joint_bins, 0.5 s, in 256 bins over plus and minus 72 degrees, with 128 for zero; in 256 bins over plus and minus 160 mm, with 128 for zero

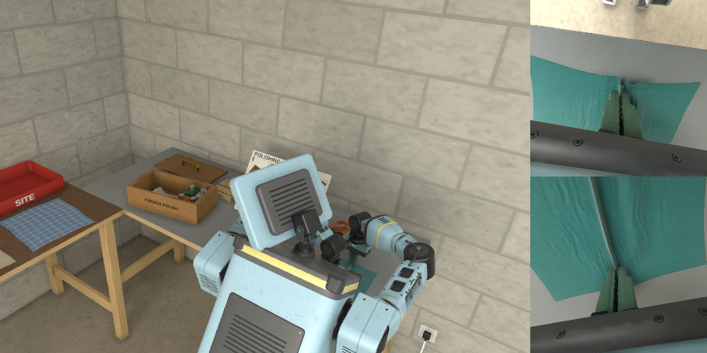R joints 133 12 -104 78 102 -81 69, 566 -34 13, 0 0 -100, 10 100 0, 2. L joints 138 11 -102 117 100 -76 97, 361 -12 13, 0 0 -100, 10 99 0, 2. Torso joints 328. Base. Camera -804 -409 1137, 75 45 -48, 54 -84 6

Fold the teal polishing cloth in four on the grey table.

129 128 127 129 129 128 128 12 128 128 128 129 128 128 128 10 130 128 128 128
